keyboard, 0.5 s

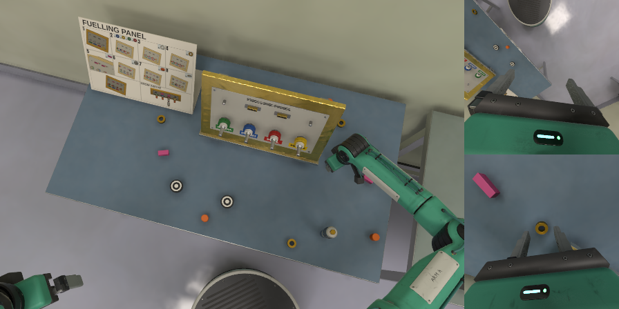R 374 1270 304, 1 100 -1, -87 0 -50, 50. L -337 690 -78, 0 100 0, -91 0 -43, 110. Base. Camera 1324, 0 97 26, 100 0 0

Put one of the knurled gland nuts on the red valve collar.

R> f4 k1 L> s1
